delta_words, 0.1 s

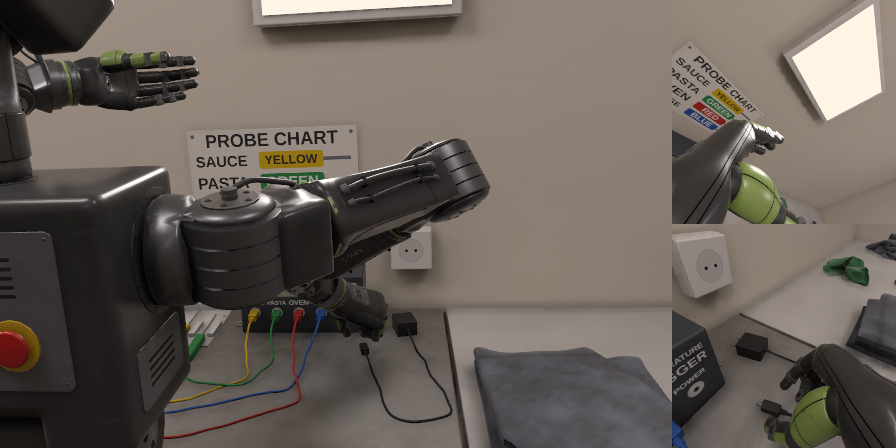R 23 473 1069, -7 85 52, 99 0 13, 21, tips 15 22 125, 15 73 125, 6 43 73, -10 41 66, -22 40 59. L -227 -12 926, 99 -9 -6, -7 -9 -99, 96, tips 15 12 123, 21 -106 124, 4 -106 125, -13 -107 122, -28 -104 102. Base. Camera 1325, -1 25 97, 100 5 0

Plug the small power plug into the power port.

R right 3 down 8 near 2 tipaway 0t500500500i500499500m500501500r500500500l501499501 L right 0 tipaway 0 B500500500
